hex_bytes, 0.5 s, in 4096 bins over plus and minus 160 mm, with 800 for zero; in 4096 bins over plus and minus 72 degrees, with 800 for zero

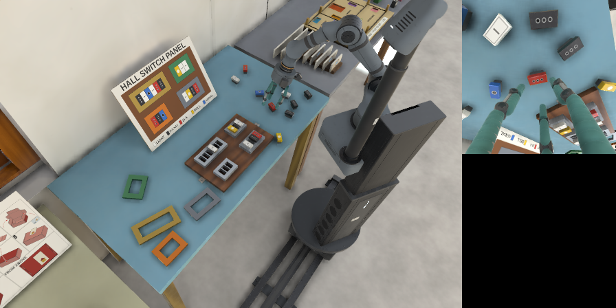R 209 1212 1156, -26 96 -13, 82 15 -55, 64. Base. Camera 2219, 1 82 57, 100 -1 0

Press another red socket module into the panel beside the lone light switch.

8388418EC8008008007F0800800800
